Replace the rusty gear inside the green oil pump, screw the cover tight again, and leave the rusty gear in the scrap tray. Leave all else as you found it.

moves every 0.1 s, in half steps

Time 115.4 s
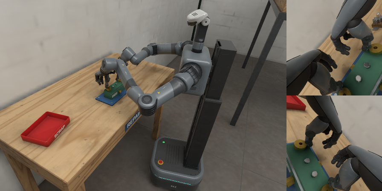C534 R456661540500600500400500506035t514526622i526577625m506577624r487540567e528629616 L441661521500600500565500424038t519478623i526423625m506423625r487459567e512635433

R547502482500500500500t506490502 L524500462t495505501
R543502510t502486502 L538500481t498508501e523492470
R528500537t499487501 L545498506t500509501
R502500549t498491500 L534498529t502506500
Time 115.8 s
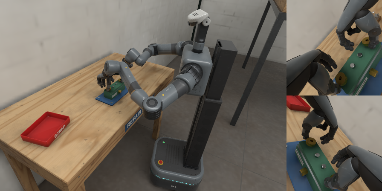C534 R464661539500600500400500505046t523515624i526577625m506577624r487540567e530631619 L448661515499600500565500424045t512484624i526423625m506423625r487459567e517633426

R478502551500502500500t495495500 L516500545t504502500
R463502538t494502500 L493500548t505498500
R455502516t494510500e492486496 L476500541t505493500
R463500490t498514500e483488480 L462500519t502488500
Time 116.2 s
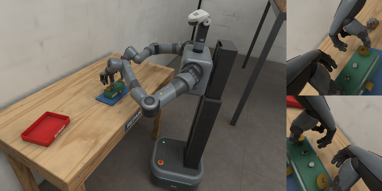C534 R458661547500600500400500506057t514504623i526577625m506577624r487540567e532630621 L449661524500600500565500424053t519493624i526423625m506423625r487459567e513635432

R476500468t501515500e480496470 L456502495t499488500
R500500453t502510499 L466500471t496491500
R521500452t504506500 L483500458t497495500
R538500467t505500500 L505498456t497499500
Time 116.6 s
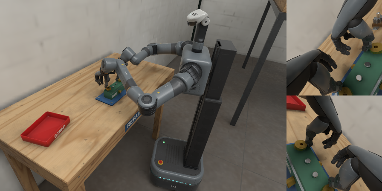C534 R456661540500600500400500506035t514526622i526577625m506577624r487540567e528629616 L441661520500600500565500424037t519477623i526423625m506423625r487459567e512634433

R545500486500498500500t504494501 L525498464t497503500
R540502513t502489502 L538498484t499507501
R528502537500502500500t499486502 L543498508t500509501
R504502549t496486502 L537498530t503509501
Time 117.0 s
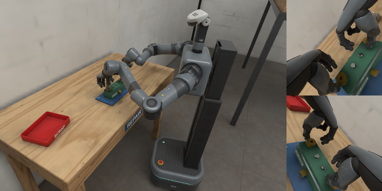C534 R463661538500600499400500505038t525523623i526577625m506577624r487540567e530631619 L447661514500600500566500424042t512482623i526423625m506423625r487459567e517633427

R482502556t492488501 L522498549t505505500
R465504546 L498500554t506500500
R455504526t491508499 L476500545500502500500t506495500
R459502496t495514500e484488482 L461502522t503490500
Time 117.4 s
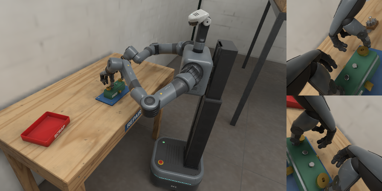C534 R458661547500600499400500506056t515505624i526577625m506577624r487540567e532630621 L449660524499600500565500424051t519491624i526423625m506423625r487459567e513635432

R475500466t498513499e480488473 L455502494502500499500t500491499
R501498452t500509499 L470498470502498499500t498495499
R524498452t503506500 L488496457t497498500
R539500468t505500501 L508498457t496501500
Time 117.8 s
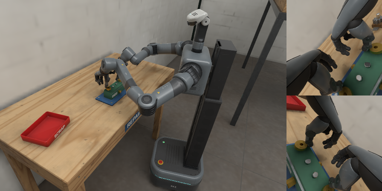C534 R456661540500600500400500506035t512526621i526577625m506577624r487540567e528629616 L441661520500600500565500424037t520477622i526423625m506423625r487459567e512634433

R546502488t505493502 L524500465t496506501
R541504512t503487502 L538502481t498510501
R529502536t499483502 L545500504t500512502
R506502551t496483502 L536498531t502509501
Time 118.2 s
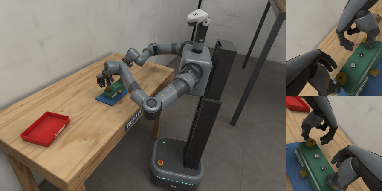C534 R463661538500600499400500505038t524522623i526577625m506577624r487540567e530631619 L447661514500600500565500424044t514484623i526423625m506423625r487459567e517634427

R482502556t492487501 L519498548t503504501
R463504548t491496500 L496500551t503500500
R454504522t492507499 L477502542500502500500t503495500
R461502492t497511500 L462502519t501491500
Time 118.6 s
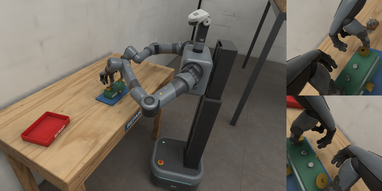C534 R458661547500600499400500506055t514506624i526577625m506577624r487540567e532630621 L449660524500600500565500424053t519493624i526423625m506423625r487459567e513635432

R479500466t499510500 L458500491500500500500t499490500
R501498454t502508500e482496473 L469498468t496491500
R521498452t506505500e487496480 L483500458t495495499
R538500464t508499500e497504492 L504500455t495500499
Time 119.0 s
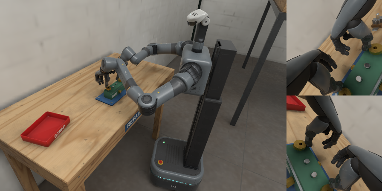C534 R456661540500600499400500506036t511525622i526577625m506577624r487540567e528629616 L442660521500600500565500424038t519478623i526423625m506423625r487459567e511634433

R547502482t507492501e506506508 L523500460t496504500
R543504510t504486502 L537500480t497508501
R531502534t500485502 L544500502t500510501e518494477
R517502532t498487501 L530498513t502507501
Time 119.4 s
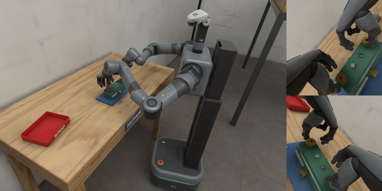C534 R464661539500600500400500505043t523518623i526577625m506577624r487540567e530630619 L448661514500600500565500424043t513483623i526423625m506423625r487459567e517633426

R505502524t495492501 L511498514
Rt495498500 L500500510t503500500
Rt496501500 Lt503497500
Rt497504500 Lt504494500
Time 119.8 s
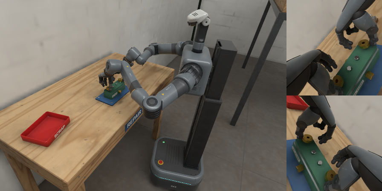C534 R464661542500600500400500506052t518509624i526577625m506577624r487540567e531630621 L449660516500600500565500424050t514490624i526423625m506423625r487459567e516633427

Rt497505500 L501500502t504493500
R498500501t498506500 Lt504492500
Rt499507500 L500500503t504491500
R492500509t500508499 L503500510t503490499
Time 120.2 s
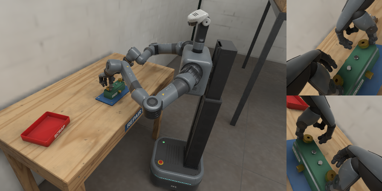C534 R464661542500600500400500506050t515511624i526577625m506577624r487540567e531630620 L449660516500600500565500424049t517489624i526423625m506423625r487459567e516633426

R481500524t501509499 L506502528t503490499
R468498531t502511499 L501502542t503489499
R455498524t502514499 L484502545t502487499
R456500501t504515499 L464502529t500488499
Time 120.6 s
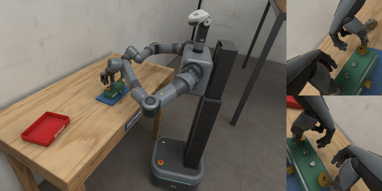C534 R459660547500600500400500506047t514514623i526577625m506577624r487540567e532630621 L449660523500600500565500424042t520482623i526423625m506423625r487459567e513634431

R468502474t504511499 L458504504t498495500
R493500460t501499500 L467500482t498503501
R516496458t500495501 L482496469t498506501
R530498470t500494501 L499494466t498506500
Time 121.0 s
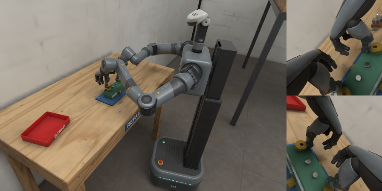C534 R456660540500600500400500506037t517524622i526577625m506577624r487540567e528629616 L442661521500600500565500424037t519476623i526423625m506423625r487459567e511634433

R539500486t500492501 L515500466t498508500
R541502504t499488501e510502517 L531502474t499511501
R535502524t496485501e518500531 L546500491t500513501
R518502541t494486501 L546498515t502511501
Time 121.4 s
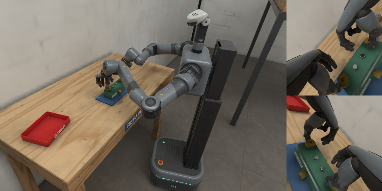C534 R463660538500600500400500505042t522519623i526577625m506577624r487540567e530630618 L446661514500600500565500424044t513484623i526423625m506423625r487459567e516633427

R494500555t493490500 L532498539t504506500
R470500547t493498500 L506500548t504501500
R456504525t497504500 L484504542t503497500
R459504496t499505500 L467502522t501493500
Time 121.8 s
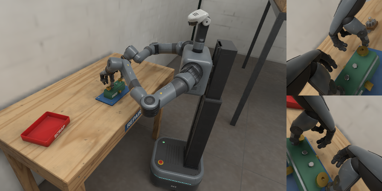C534 R459660547500600499400500506052t514509624i526577625m506577624r487540567e532630622 L449660524500600500565500424053t519493624i526423625m506423625r487459567e513634432

R474500472t502506500 L463500500t499491500
R493498460t503506500 L466498481t496492500
R513500458t505504500 L474500465t494495500
R531502462t505500500 L491500454t494499500
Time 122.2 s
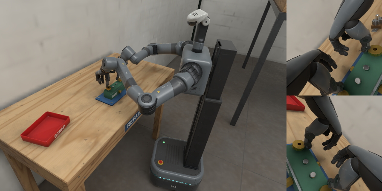C534 R456660541500600499400500506038t514523623i526577625m506577624r487540567e529629616 L442660522500600500565500424040t520480623i526423625m506423625r487459567e511634434

R544504475t505494501 L514502455t495502500
R544504499t502490502e510502517 L533502468t496506500
R533500528t499490501 L544500495t499508501
R527498532t498493500 L540498520t501508501
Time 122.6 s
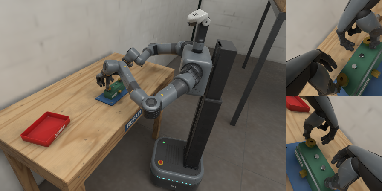C534 R463660539500600500400500505046t521515624i526577625m506577624r487540567e530630618 L446660514500600500565500424042t511482623i526423625m506423625r487459567e516633427

R527500520t496497500 L529500538t505504501
R523502508t497501500 L508502544t506498500
Rt498503500 L486502541t505492500
Rt499504500 L469502526t501490500
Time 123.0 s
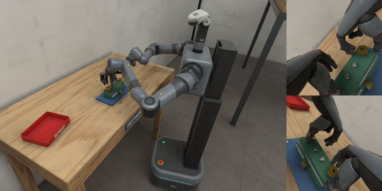C534 R468660542500600499400500506047t517513624i526577625m506577624r487540567e532631622 L449660523500600500565500424050t519490624i526423625m506423625r487459567e513635432

L461502504t499491499
R499500496 L464500482t497495499
L478500467
R502498496 L496498461t498500500
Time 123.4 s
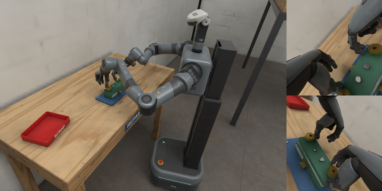C534 R468661542500600500400500506045t517516624i526577625m506577624r487540567e532631621 L442660521500600500565500424038t518478623i526423625m506423625r487459567e511634434

L515500464t498504501
L531502474t500506501
L541502494t501507501e521494472
L543502500t504506501
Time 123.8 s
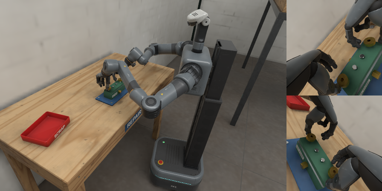C534 R468661541500600500400500506045t517516624i526577625m506577624r487540567e532631621 L446660515500600500565500424045t512485623i526423625m506423625r487459567e516633427

L536500495
R501500504 L522500493t504499500
L509500496t501498500
Lt500498500
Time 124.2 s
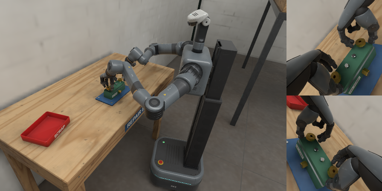C534 R468660541500600500400500506045t517516624i526577625m506577624r487540567e532631621 L451660514500600500565500424045t518485624i526423625m506423625r487459567e519632424

L502500499
R500500500 L502500499
R500498500t500505500i500495500m500495500 Lt500495500i500505500m500505500
R500496497 L500498497
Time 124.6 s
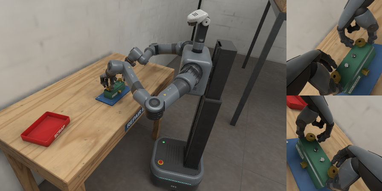C534 R468660541500600500400500506043t517517624i526576625m506576624r487540567e532631621 L452660514500600500565500424042t517483624i526424625m506424625r487459567e519632424

Rt500505500i500495500 Lt500495500i500505500m500505500
R500500497t500505500i500495500m500495500 Lt500495500i500505500m500505500
R500502500t500505500i500495500m500495500 L500502500i500505500m500505500
Rt500505500i500495500m500495500 Lt499496500i500505500m500505500
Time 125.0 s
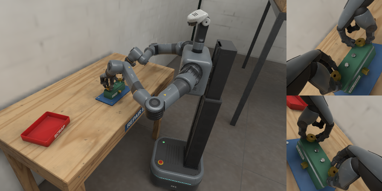C534 R468660541500600500400500506030t517523624i526569625m506570624r487540567e532631621 L452660513500600500565500424030t517477624i526431625m506431625r487459567e519632424

Rt500502500i500495500m500495500 Lt499495500i500505500m500505500
Rt500500499i500495500m500495500 Lt499500500i500505500m500505500
Rt500502499i500499500m500499500 Lt500498500i500501500m500501500
Rt501510498i500498499m500498499r500500499 Lt501491498i500503499m500503499r500500499
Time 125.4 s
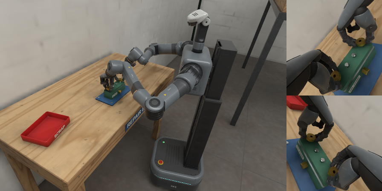C534 R468660541500600500400500506026t517523624i525565625m506566625r487540567e532631621 L451660514500600500565500424026t516477624i525434625m506434625r487459567e519632424

Rt501517496i500495498m500496498r500500497 Lt502483495i500505498m500505497r500500497
Rt502521495i499492498m500493497 Lt502479494i499508497m500508496
R500494500i499492498m500492497r500500497 L500494500t502481495r500500497
R498482501i499491498r500500497 L500482500i499510497m500509497r500500497
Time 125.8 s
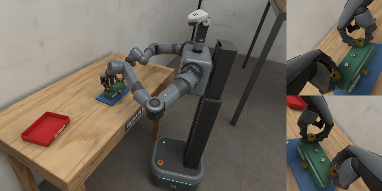C534 R468660541500600500400500506023t517527623i525565625m506566624r487540564e532631621 L452660513500600500565500424022t516473623i525434624m506434624r487459564e519632423

R493476510r500500497 L495472494r500500497
R485478526r500500497 L490466483i499510498r500500497
R472490546t501517495m500490496r500500497 L480478463
R461510564 L468500441r500500497
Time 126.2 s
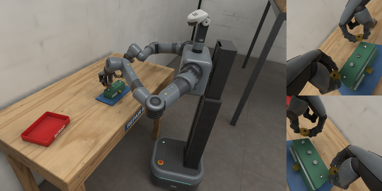C534 R464656546500600500400500506022t517527623i525564624m506567625r487540560e533629623 L449654509500600500565500424022t516473623i525434625m506434624r487459560e519629422

R454526572r500501497 L461522432
R454536572e523500528 L461540432
R456546571 L465554436r500499498
R460552567r500501499 L471562444
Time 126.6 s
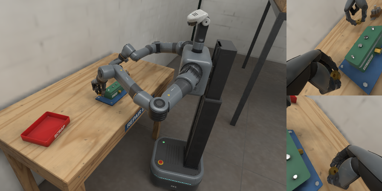C534 R454664562500600500400500506022t517527623i525564624m506567624r487541558e538630629 L441663494500600500565500424022t516474623i525434625m506434624r487459558e524629419

R466556558 L476564455
R474556542 L483562470
R485548524 L491552484
R494536509 L498538494
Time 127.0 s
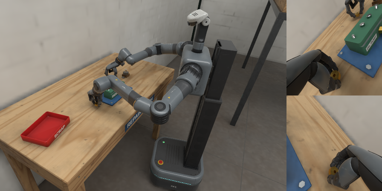C534 R448676572500600500400500506022t517527623i525564624m506567624r487542557e541634631 L436676487500600500565500424022t516474623i525434625m506434624r487458557e526634419

R500522503 L502520499
hold
R503502500
hold
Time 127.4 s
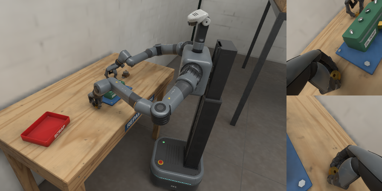C534 R448679572500600500400500506022t517527623i525564624m506567624r487542557e542635631 L437679487500600500565500424022t516474623i525434625m506434624r487458557e526635419

hold
hold
Rt501513497i500495499m500493498r500501499 Lt502486497i499507498m500507498r500499500
R500500500t500504499i500498499m500497499r500501500 L500498500t501495499i500503499m500502499
Rt500499500i500501500m500501500r500499500 Lt500501500i500499500m500499500r500501500
